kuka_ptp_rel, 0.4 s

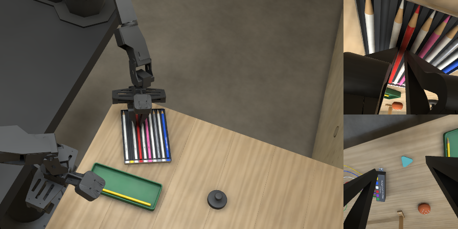R joints 36 -1 103 -1 79 38, 337 -271 192, -2 -3 -100, 3 100 -3, 66. L joints 44 29 100 15 32 -31, 401 101 19, 15 -34 -93, 90 44 -1, 10. Camera 640 -673 1212, -11 57 -81, 94 33 11

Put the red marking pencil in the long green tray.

L: PTP_REL {A1 0.10, A2 0.08, A3 -0.16, A4 -0.44, A5 -0.01, A6 0.42}
L: GRIP(5.4)
